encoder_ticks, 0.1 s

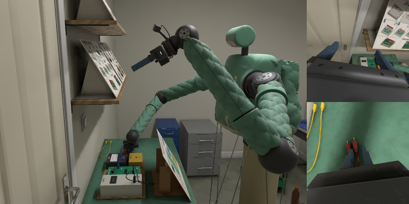R joints 53 52 -86 99 37 -103 -37, 681 -452 28, 0 -67 -74, -100 0 0, 26. L joints 60 53 -19 118 -112 83 23, 767 339 723, 78 -37 -50, -40 -91 4, 110. Torso joints 848. Base. Camera 958 1260 793, -26 -94 -22, -97 26 0
2650,2645,1069,3175,2468,881,1631,26,2728,2655,1829,3395,779,2989,2308,110,848,0,0,2048

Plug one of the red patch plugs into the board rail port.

2646,2643,1068,3168,2464,888,1632,26,2728,2655,1829,3396,779,2989,2308,110,847,0,0,2048
